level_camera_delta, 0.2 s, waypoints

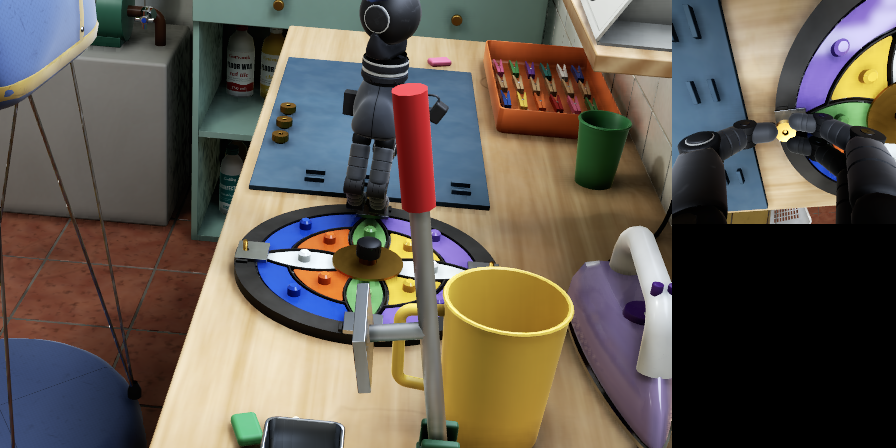R 94 658 1342, 0 100 1, -23 0 -97, 11, tips 0 -19 158, 15 14 159, -15 14 159. Base. Camera 1522, 3 46 89, 100 -7 0

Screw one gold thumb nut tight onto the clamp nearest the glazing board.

R500500500499549501489t500508496i500495498m500495498 B500500500
